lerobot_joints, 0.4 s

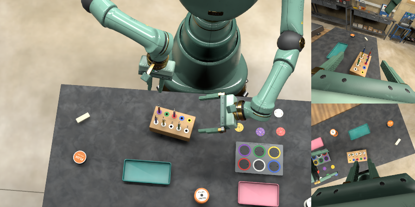R joints 102 39 -83 96 -139 114 26, 545 -199 321, 34 -5 -94, -14 -99 0, 26. L joints 61 7 -37 55 118 -84 137, 593 -32 211, 3 -91 -41, -100 -4 0, 110. Torso joints 415. Camera 1167 -105 1945, -33 -5 -94, -8 100 -3
{"right_j1.pos": 101.7, "right_j2.pos": 38.7, "right_j3.pos": -82.6, "right_j4.pos": 96.3, "right_j5.pos": -138.6, "right_j6.pos": 114.2, "right_j7.pos": 26.5, "right_grip.pos": 24, "left_j1.pos": 60.8, "left_j2.pos": 7.4, "left_j3.pos": -37.4, "left_j4.pos": 54.5, "left_j5.pos": 118.5, "left_j6.pos": -84.0, "left_j7.pos": 136.9, "left_grip.pos": 100, "t1.pos": 415.2}

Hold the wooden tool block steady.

{"right_j1.pos": 104.0, "right_j2.pos": 39.5, "right_j3.pos": -82.8, "right_j4.pos": 98.0, "right_j5.pos": -138.0, "right_j6.pos": 114.7, "right_j7.pos": 27.2, "right_grip.pos": 24, "left_j1.pos": 61.0, "left_j2.pos": 8.8, "left_j3.pos": -38.1, "left_j4.pos": 59.0, "left_j5.pos": 118.1, "left_j6.pos": -83.2, "left_j7.pos": 139.3, "left_grip.pos": 100, "t1.pos": 376.1}
